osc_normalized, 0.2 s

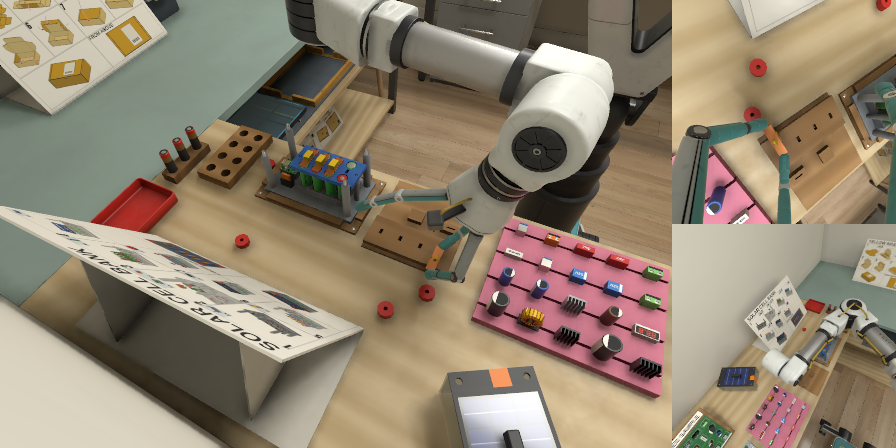R 514 -206 868, -1 -31 -95, -88 -45 16, 116, tips 0 -32 200, 110 64 184, -29 17 200. Base. Camera 872 -144 1409, -52 -32 -79, -45 89 -7

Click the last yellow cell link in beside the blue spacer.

[0.228, -0.208, -0.001, -0.566, 0.037, 0.022, -0.15, 0.000, 0.000, 0.000, 0.000, 0.000, 0.000, 0.000, 0.000, 0.000, 0.000, 0.000, 0.000]
